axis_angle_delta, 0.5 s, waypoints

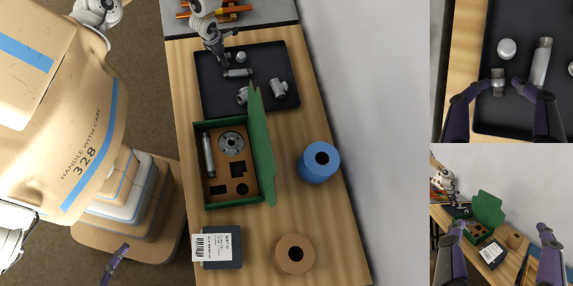R 306 -264 348, 56 82 -7, 80 -52 29, 126, tips 0 -74 146, 0 74 147. L 296 496 28, 25 18 -95, 57 -82 0, 36, tips 0 27 146, 0 -26 146. Base. Camera 446 -231 1181, -8 33 -94, 97 26 1

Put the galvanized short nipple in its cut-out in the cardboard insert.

right position: 0.0 -0.1 0.0; rotation: 0.58 -0.81 -0.07 0.1
left position: 0.0 0.0 -0.4; rotation: -0.15 -0.91 -0.39 0.1; gripper: 2.8; thumb: 0.0 -0.5 0.0; index: 0.0 0.4 0.0
base: 0.0 0.0 0.0
